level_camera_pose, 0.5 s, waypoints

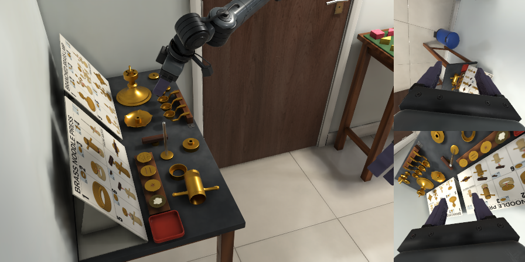R -113 602 930, -44 86 24, -20 17 -97, 59. L 398 627 590, -62 75 -22, -68 -66 -32, 80. Base. Camera 1750, -1 64 76, 100 2 0
R472650482456586524480517403059 L600657397438575478432434468080 B500500500

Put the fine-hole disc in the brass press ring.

R450648491443577530454500411059 L587653411419551472443440556080
